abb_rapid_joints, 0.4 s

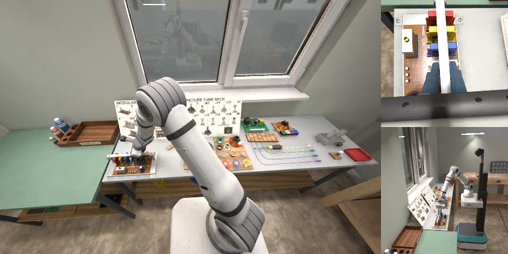R joints -45 40 111 93 20 -137, 438 477 101, 10 57 -82, 99 2 13, 15. Torso joints 479. Base. Camera 4 146 771, 69 -4 -72, -5 -100 0
MoveAbsJ [-44.5,40.4,110.8,93.0,19.7,-136.7], vmax, fine, tool0;
g_MoveTo 15.1;
Set_torso [479.1];
Set_base [0.0,0.0,0.0];

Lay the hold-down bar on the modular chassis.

MoveAbsJ [-42.9,42.2,106.8,76.7,25.0,-118.2], vmax, fine, tool0;
g_MoveTo 0.4;
